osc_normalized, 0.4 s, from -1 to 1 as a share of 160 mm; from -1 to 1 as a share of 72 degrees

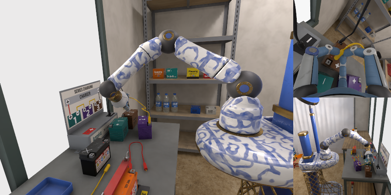R 564 -255 136, -9 -84 -54, -99 4 11, 7, tips 0 -15 132, 8 7 131, -6 7 131. Base. Camera 392 566 393, 5 -97 -26, -100 -4 -4

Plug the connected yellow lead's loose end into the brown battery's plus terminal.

[0.003, -0.008, -0.037, 0.000, 0.001, 0.004, 1.00, 0.000, 0.000, 0.000, 0.000, 0.000, 0.000, 0.000, 0.000, 0.000, 0.000, 0.000, 0.000]
